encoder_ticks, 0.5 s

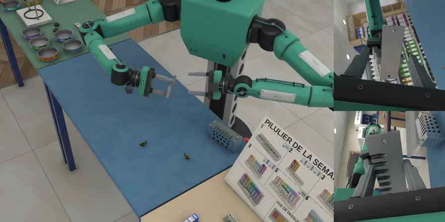R joints 73 45 -79 106 -23 48 -10, 503 -15 212, -29 95 -12, 34 -1 -94, 47. L joints 70 64 -84 138 68 -6 75, 435 51 212, 28 -95 -12, 35 22 -91, 67. Torso joints 553. Camera 1559 564 1187, -64 -36 -68, -50 87 1
2873,2564,1154,3254,1785,2598,1935,47,2850,2772,1095,3622,2820,1983,2897,67,553

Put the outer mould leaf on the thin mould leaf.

2828,2566,1187,3289,1839,2571,1916,35,2685,2741,1237,3620,2758,1995,2980,67,554
